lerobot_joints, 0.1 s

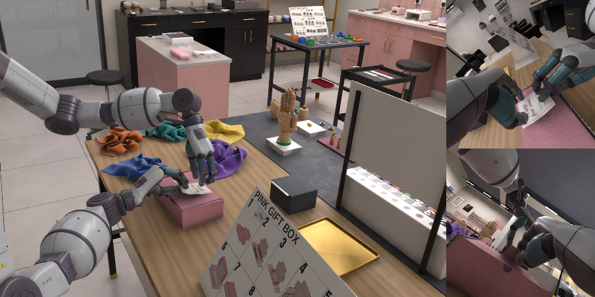R joints 13 31 -54 108 -82 -51 100, 578 -41 101, 88 5 -48, 47 9 88, 0, tips 22 51 153, 30 68 154, 6 67 155. L joints 45 19 -40 87 67 -77 -46, 652 -34 113, -1 -5 -100, -9 99 -5, 32, tips 21 -32 153, 30 -84 154, 6 -84 154. Torso joints 566. Base. Camera 165 -1106 794, 42 79 -44, 89 -46 3
{"right_j1.pos": 13.0, "right_j2.pos": 31.0, "right_j3.pos": -53.8, "right_j4.pos": 107.6, "right_j5.pos": -82.3, "right_j6.pos": -51.2, "right_j7.pos": 99.9, "right_grip.pos": 0, "right_thumb_x.pos": 21.5, "right_thumb_y.pos": 51.2, "right_thumb_z.pos": 153.5, "right_index_x.pos": 29.7, "right_index_y.pos": 67.6, "right_index_z.pos": 154.4, "right_middle_x.pos": 6.1, "right_middle_y.pos": 66.6, "right_middle_z.pos": 155.2, "left_j1.pos": 44.6, "left_j2.pos": 18.8, "left_j3.pos": -40.4, "left_j4.pos": 86.5, "left_j5.pos": 66.6, "left_j6.pos": -76.7, "left_j7.pos": -46.5, "left_grip.pos": 27, "left_thumb_x.pos": 21.2, "left_thumb_y.pos": -31.7, "left_thumb_z.pos": 153.2, "left_index_x.pos": 29.7, "left_index_y.pos": -84.0, "left_index_z.pos": 154.4, "left_middle_x.pos": 6.0, "left_middle_y.pos": -84.4, "left_middle_z.pos": 154.2, "t1.pos": 565.7, "forward.pos": 0.0, "left.pos": 0.0, "turn_left.pos": 0.0}

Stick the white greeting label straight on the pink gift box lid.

{"right_j1.pos": 13.1, "right_j2.pos": 31.0, "right_j3.pos": -53.8, "right_j4.pos": 107.6, "right_j5.pos": -82.3, "right_j6.pos": -51.1, "right_j7.pos": 99.9, "right_grip.pos": 0, "right_thumb_x.pos": 20.7, "right_thumb_y.pos": 61.4, "right_thumb_z.pos": 150.2, "right_index_x.pos": 29.1, "right_index_y.pos": 60.1, "right_index_z.pos": 151.7, "right_middle_x.pos": 5.9, "right_middle_y.pos": 61.0, "right_middle_z.pos": 152.3, "left_j1.pos": 43.8, "left_j2.pos": 18.6, "left_j3.pos": -40.8, "left_j4.pos": 85.4, "left_j5.pos": 66.1, "left_j6.pos": -75.1, "left_j7.pos": -47.9, "left_grip.pos": 27, "left_thumb_x.pos": 21.5, "left_thumb_y.pos": -31.9, "left_thumb_z.pos": 152.8, "left_index_x.pos": 29.7, "left_index_y.pos": -84.2, "left_index_z.pos": 154.4, "left_middle_x.pos": 6.0, "left_middle_y.pos": -84.3, "left_middle_z.pos": 154.3, "t1.pos": 565.6, "forward.pos": -0.1, "left.pos": 0.0, "turn_left.pos": 0.0}
